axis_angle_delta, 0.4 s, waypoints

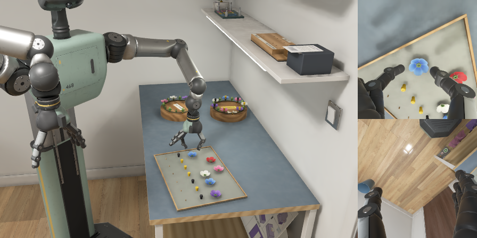R 421 -325 393, 0 0 -100, 0 100 0, 126, tips 0 -75 145, 23 74 147, 0 74 147, -23 74 147. L 399 398 55, -1 -1 -100, 92 39 -2, 45, tips 0 32 145, 23 -102 129, 0 -31 147, -23 -101 131. Base. Camera 1249 -820 944, -54 71 -45, 80 60 -1

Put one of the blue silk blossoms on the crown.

right position: -0.1 0.1 0.0; rotation: 0.17 -0.91 0.39 0.1
left position: 0.4 -0.3 -0.4; rotation: -0.03 -0.99 -0.16 0.2; gripper: 4.6; thumb: 0.0 0.0 0.0; index: 0.0 0.0 0.0; middle: 0.0 -0.1 0.0; ring: 0.0 -0.2 -0.2
base: 0.0 0.0 -0.1
